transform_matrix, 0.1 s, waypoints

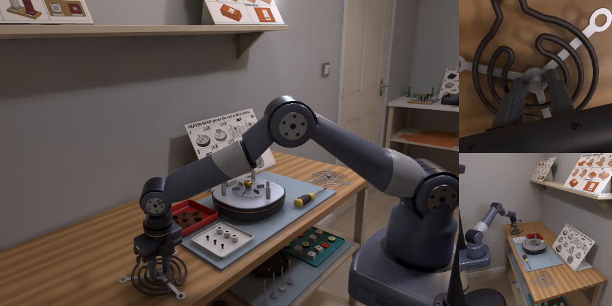R 530 443 33, 17 0 -99, -2 -100 0, 28. Base. Camera -108 803 571, 67 -67 -31, -72 -69 -5
matrix: 0.986 -0.015 0.168 0.530 -0.015 -1.000 -0.005 0.443 0.168 0.002 -0.986 0.033; gripper: 0.028
base: 0.000 0.000 0.000

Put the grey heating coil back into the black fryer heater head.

matrix: 0.984 -0.013 0.179 0.530 -0.013 -1.000 0.001 0.443 0.179 -0.003 -0.984 0.034; gripper: 0.000
